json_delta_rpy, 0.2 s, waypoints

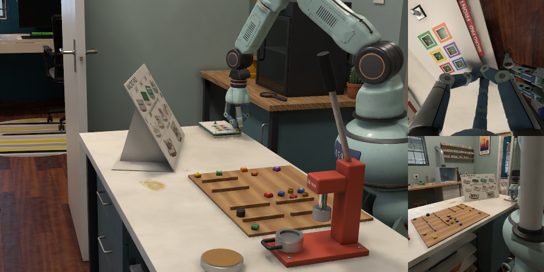R 268 -424 39, 0 -1 -100, -63 78 -1, 6, tips 0 -4 141, 11 -6 143, 7 15 141. Base. Camera 1094 1587 590, -32 -91 -26, -95 32 2

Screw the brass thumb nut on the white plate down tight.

{"arm": {"position": {"x": -5.8, "y": 1.0, "z": -11.6}, "rotation": {"roll": 0.8, "pitch": 0.7, "yaw": -0.6}, "grip": 0.15, "thumb": {"thumb_x": 0.0, "thumb_y": -16.0, "thumb_z": 5.0}, "index": {"index_x": 8.0, "index_y": 13.0, "index_z": 4.0}, "middle": {"middle_x": -23.0, "middle_y": -3.0, "middle_z": 6.0}}}
